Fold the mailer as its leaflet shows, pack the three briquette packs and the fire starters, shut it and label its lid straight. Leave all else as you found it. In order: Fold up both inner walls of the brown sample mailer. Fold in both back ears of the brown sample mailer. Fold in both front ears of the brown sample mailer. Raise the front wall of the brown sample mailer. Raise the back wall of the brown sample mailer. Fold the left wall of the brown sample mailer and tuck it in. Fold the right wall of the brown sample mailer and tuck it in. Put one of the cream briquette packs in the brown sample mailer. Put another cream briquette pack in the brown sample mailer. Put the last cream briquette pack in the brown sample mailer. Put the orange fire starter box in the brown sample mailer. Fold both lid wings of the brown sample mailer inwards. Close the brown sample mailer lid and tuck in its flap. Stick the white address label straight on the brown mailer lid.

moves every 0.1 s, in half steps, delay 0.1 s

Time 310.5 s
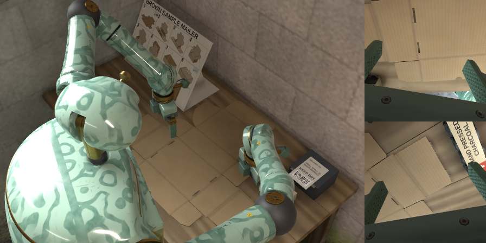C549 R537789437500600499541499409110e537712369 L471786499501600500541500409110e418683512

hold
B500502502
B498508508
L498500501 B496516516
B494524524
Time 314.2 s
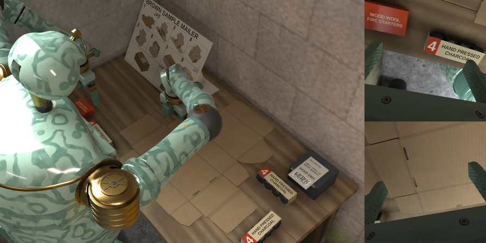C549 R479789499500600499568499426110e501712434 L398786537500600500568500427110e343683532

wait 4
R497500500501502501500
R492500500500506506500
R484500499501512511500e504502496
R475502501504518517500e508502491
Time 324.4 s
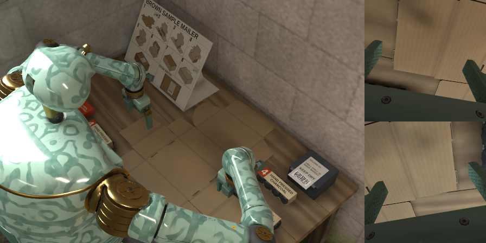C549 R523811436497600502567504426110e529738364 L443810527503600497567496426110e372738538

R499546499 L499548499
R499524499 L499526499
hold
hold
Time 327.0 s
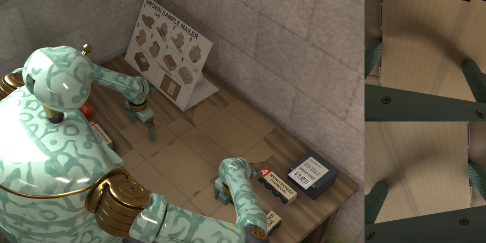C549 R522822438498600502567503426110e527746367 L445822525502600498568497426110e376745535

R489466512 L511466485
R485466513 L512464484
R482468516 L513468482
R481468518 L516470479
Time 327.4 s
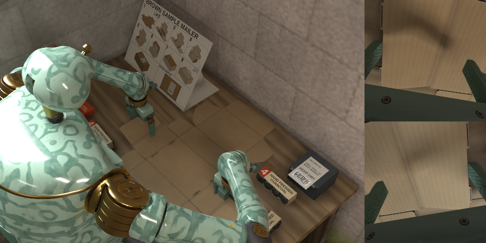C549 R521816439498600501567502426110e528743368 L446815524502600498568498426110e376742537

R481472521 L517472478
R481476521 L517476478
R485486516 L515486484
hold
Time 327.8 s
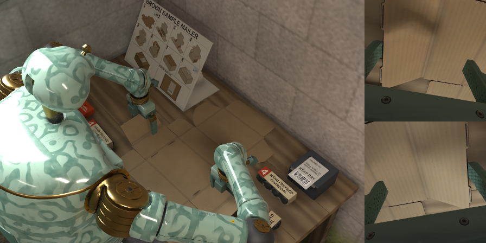C549 R519810441499600501567502426110e529741370 L448809521501600498568498426110e378740537

hold
L507502493
R496504504 L505504494
R504516496 L496514504
R513528485506500505500 L487528515494502495500
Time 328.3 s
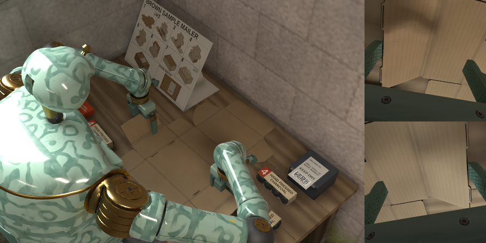C549 R518810441499600501567502426110e529740370 L448809521501600498568498426110e378740537

R519538479506500505500 L481538518493502493500
R516540479506500505500 L482540516
R511540485504500504500 L488540510496500496500
R505534494506500503500 L494534503496500496500
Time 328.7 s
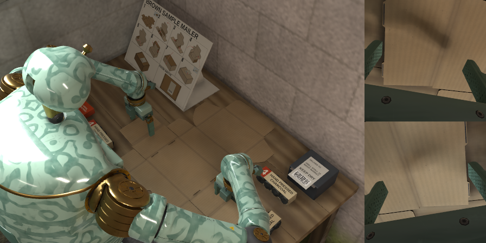C549 R522818437495600504567506426110e528743365 L445817525504600495567493426110e374743537

R495516506507500504500 L504514496494500495500
R488492513507500507500 L511492488493500493500
R486472512509500508500 L512472487491500492500
R485458513509500508500 L512460484491500492500
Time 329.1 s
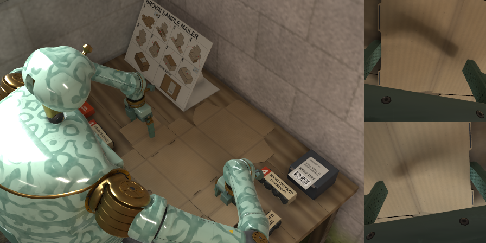C549 R522820438492599508567512426110e527745364 L445819525508599491567488426110e372744536

R484454515510500509500 L515454481490500491500
R482452516512500511500 L516452479488500489500
R481450518512500511500 L517450478488500489500
R480444519512500511500 L519444476488500489500
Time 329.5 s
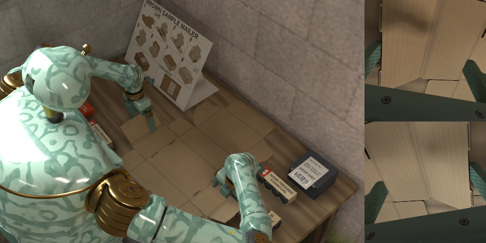C549 R519810440487598515566520427110e528741362 L447809522514598485566480428110e370741537

R477438525512500511500 L521438474488500489500
R472434531512498511500 L525436469488502489500
R466438534509498508500 L531438466490502491500
R465440538507500507500 L535442462
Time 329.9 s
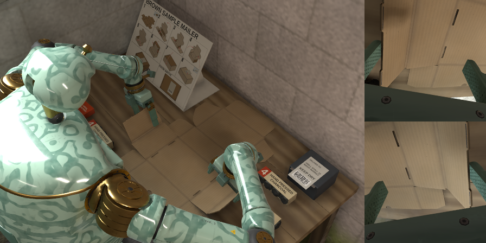C549 R515798446480596522564529429110e529738361 L452797517520595478564470429110e369737538

R461450543 L538450456
R457458545501500501500 L540458453
R458468543499500499500 L540466456500500500500
R468474536499500499500 L532476464501500501500
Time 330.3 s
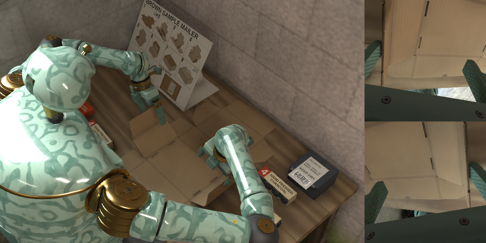C549 R507788454479595523564532430110e531735368 L460787508521595477564468430110e377735539

R495490506497500497500 L505492494503500503500
R520506475494500495500 L476506524506500505500
R538514456491500492500 L459512542507500507500
R540512453490500491500 L457512545510500509500
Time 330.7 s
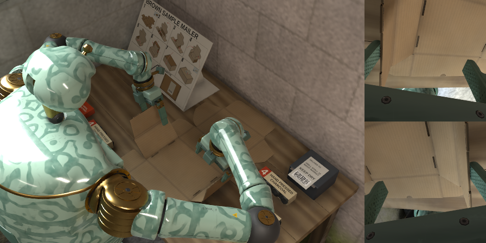C549 R506786455481596520564528429110e531733373 L461786508519596479565472429110e381733539

R538508459487500488500 L462508541513500512500
R531502466485500487500 L469502534515500513500
R517500481490500491500 L481500521510500509500
R507498493
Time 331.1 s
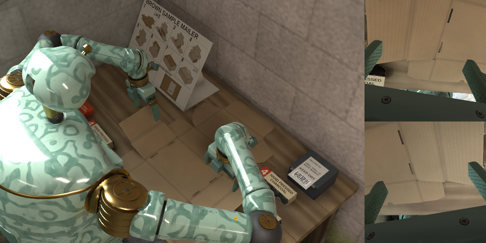C549 R514788446490599511566515427110e532731368 L452788517510599488566484427110e377731540

hold
L500498500
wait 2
R497500500
hold
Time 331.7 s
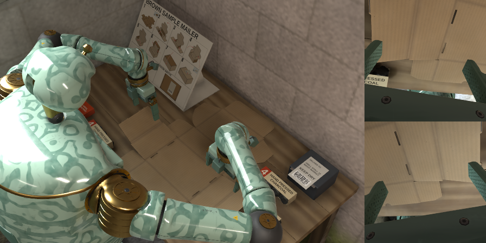C549 R515788446491599510566514427110e532731368 L452788517510599489566486427110e377730540

hold
hold
R518506516499500499460 L518508516501500501460
R537516534499500499460 L540516534503500503460
R558524552497500497460 L559526551503500503460
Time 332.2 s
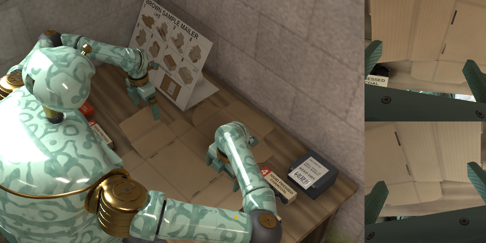C549 R515788446491599510566514427108e532731370 L452788517510599489567486427110e378730540

R567532561497500497480 L569532558503500503480
R555542564496500496500 L572544546506500503500
R537558563495500493500 L568556529507500504500
R519574550 L552574512506500503500
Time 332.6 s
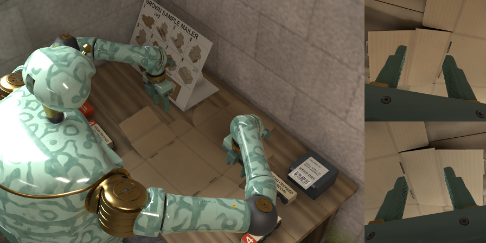C549 R527796458492599507567510426050e531734382 L467795529507599491567489426050e391734537

R507586534498500496500 L533584503504500501500
R502584515 L515584498
R499572504 L504572498
R499556499 L500556500
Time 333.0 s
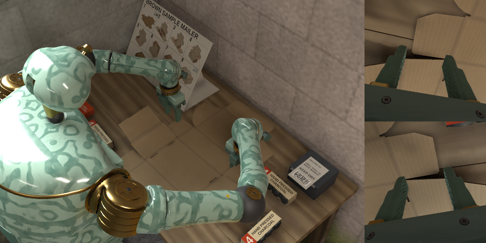C549 R530812466494600504567507426050e526743393 L474811530504600493567493426050e402742531

R499540499 L500540497
R500526500 L500526497
R500516500 L499516499
R500510500 L500510500
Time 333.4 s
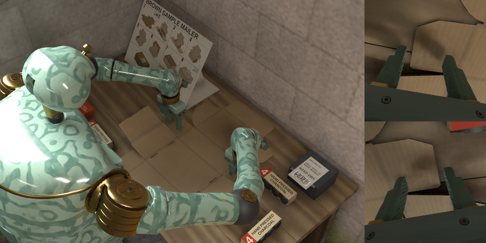C549 R530821466495600505567507426050e523748394 L475820530504600494567493426050e403747529

R499508499 L500508500
hold
hold
R495502506 L503504494
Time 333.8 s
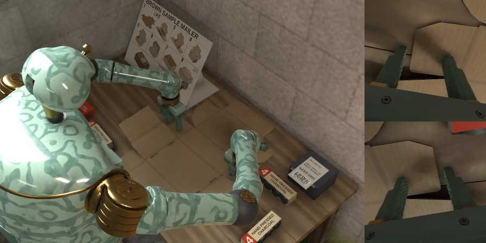C549 R530823466495600505567507426050e523748395 L475822530505600494567493426050e403748528

R491502510 L507504490
R488502513 L511504485
R489502512 L512504484
R491502510 L511502485
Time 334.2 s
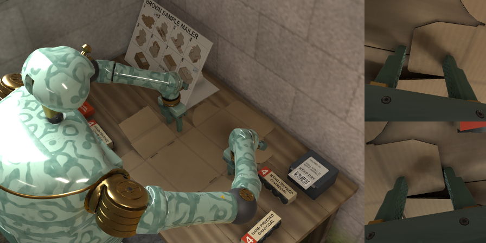C549 R529823468496600505567506426050e522748396 L475823530504600495567494426051e404748528

R492502509500500500500 L508502488499500499500
R492494509497500497500 L509494487501500501500
R492484509495500493500 L511484488506500505500
R489472512492500490500 L513474485510502509500
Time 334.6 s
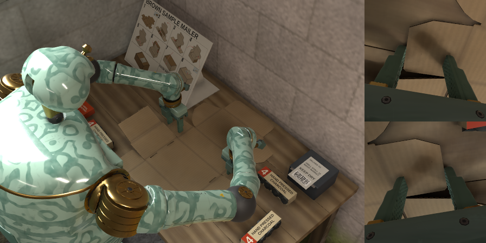C549 R528823468497600503567504426051e522748398 L476823529503600496568495427051e405748527

R484466515488500489500 L513466482513502512500
R480466519487498488500 L515466478513502512500
R478472521488498489500 L517470478512500511500
R483482519494500495500 L515484481506500505500
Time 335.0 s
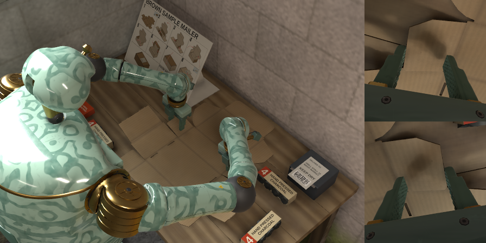C549 R528817469507599492567489426052e522744403 L477816528493599508567511427052e411743526

R488494513500500500500
hold
hold
R499508499512498511500 L499508499488502489500
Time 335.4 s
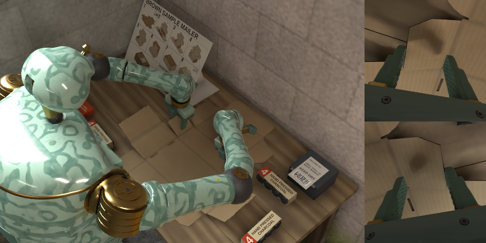C549 R527815470512599487566483427052e521742407 L478814526489599512567516428052e415742525

R508512488519498517500 L489512509481502483500
R515520484522500520500 L484520515476500481500
R516524482521500519500 L484524515479500481500
R509528487518500516500 L486528509482500484500
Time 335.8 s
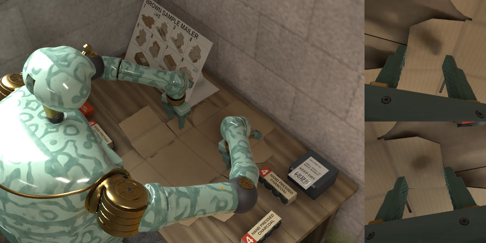C549 R528817469502600497567496426050e523745400 L476816528498600502567503426050e408744528

R503528494516500512500 L496528502485500487500
R493514507515500511500 L507514493487500488500
R487496515513500512500 L515498484487500488500
R484476518516500515500 L516478479484500485500
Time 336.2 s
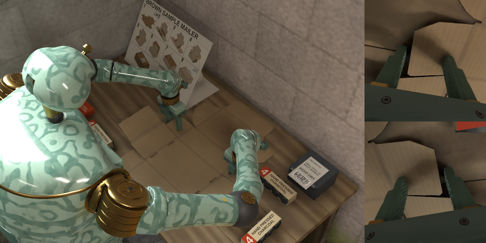C549 R529822467494600507567510427050e523749393 L475821530507599492567490427050e402748528

R483464519519500517500 L515464478479500481500
R474456525522500520500 L521456471478500480500
R468458533521500519500 L528458463479502481500
R464468537515500513500 L535468459485502487500
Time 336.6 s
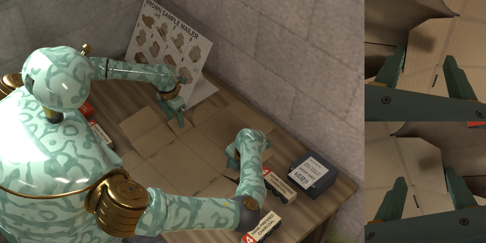C549 R526815471482596520565527429051e524748390 L478815526519596479565472429051e398748530

R465476538509500508500 L538476459491500492500
R474486525 L539488457499500499500
R489494509 L535502459503500503500
L535516459503500503500
